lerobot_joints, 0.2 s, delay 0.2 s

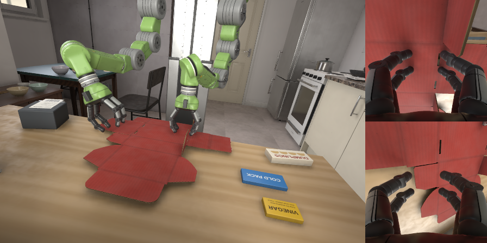R joints 9 10 40 51 160 131 39, 568 -165 807, 2 46 -89, 0 89 46, 50, tips 18 -33 146, 18 33 146, -18 33 146, -18 -33 146. L joints -20 -14 36 89 128 135 58, 436 78 767, 8 0 -100, 1 100 0, 49, tips 18 33 146, 18 -33 146, -18 -33 146, -18 33 147. Torso joints 663. Base. Camera 1121 181 1103, -91 -15 -40, -20 98 9
{"right_j1.pos": 9.5, "right_j2.pos": 10.4, "right_j3.pos": 40.0, "right_j4.pos": 51.5, "right_j5.pos": 160.3, "right_j6.pos": 130.7, "right_j7.pos": 39.5, "right_grip.pos": 40, "right_thumb_x.pos": 18.5, "right_thumb_y.pos": -32.9, "right_thumb_z.pos": 146.5, "right_index_x.pos": 18.4, "right_index_y.pos": 33.2, "right_index_z.pos": 146.4, "right_middle_x.pos": -18.4, "right_middle_y.pos": 32.8, "right_middle_z.pos": 146.3, "right_ring_x.pos": -18.4, "right_ring_y.pos": -32.8, "right_ring_z.pos": 146.5, "left_j1.pos": -19.6, "left_j2.pos": -14.0, "left_j3.pos": 35.9, "left_j4.pos": 89.0, "left_j5.pos": 128.1, "left_j6.pos": 135.0, "left_j7.pos": 58.4, "left_grip.pos": 39, "left_thumb_x.pos": 18.4, "left_thumb_y.pos": 32.6, "left_thumb_z.pos": 146.0, "left_index_x.pos": 18.4, "left_index_y.pos": -32.8, "left_index_z.pos": 145.8, "left_middle_x.pos": -18.4, "left_middle_y.pos": -32.7, "left_middle_z.pos": 146.3, "left_ring_x.pos": -18.4, "left_ring_y.pos": 32.6, "left_ring_z.pos": 146.9, "t1.pos": 662.8, "forward.pos": 0.0, "left.pos": 0.0, "turn_left.pos": 0.0}

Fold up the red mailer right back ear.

{"right_j1.pos": 8.7, "right_j2.pos": 9.2, "right_j3.pos": 38.6, "right_j4.pos": 53.7, "right_j5.pos": 162.7, "right_j6.pos": 127.1, "right_j7.pos": 41.6, "right_grip.pos": 40, "right_thumb_x.pos": 18.5, "right_thumb_y.pos": -33.0, "right_thumb_z.pos": 146.5, "right_index_x.pos": 18.4, "right_index_y.pos": 33.4, "right_index_z.pos": 146.3, "right_middle_x.pos": -18.4, "right_middle_y.pos": 32.6, "right_middle_z.pos": 146.3, "right_ring_x.pos": -18.4, "right_ring_y.pos": -32.7, "right_ring_z.pos": 146.5, "left_j1.pos": -21.8, "left_j2.pos": -17.8, "left_j3.pos": 31.2, "left_j4.pos": 97.3, "left_j5.pos": 132.8, "left_j6.pos": 122.6, "left_j7.pos": 67.8, "left_grip.pos": 40, "left_thumb_x.pos": 18.4, "left_thumb_y.pos": 33.5, "left_thumb_z.pos": 147.0, "left_index_x.pos": 18.4, "left_index_y.pos": -33.1, "left_index_z.pos": 146.5, "left_middle_x.pos": -18.4, "left_middle_y.pos": -33.1, "left_middle_z.pos": 146.6, "left_ring_x.pos": -18.4, "left_ring_y.pos": 32.6, "left_ring_z.pos": 145.9, "t1.pos": 662.2, "forward.pos": 0.1, "left.pos": 0.0, "turn_left.pos": 0.0}
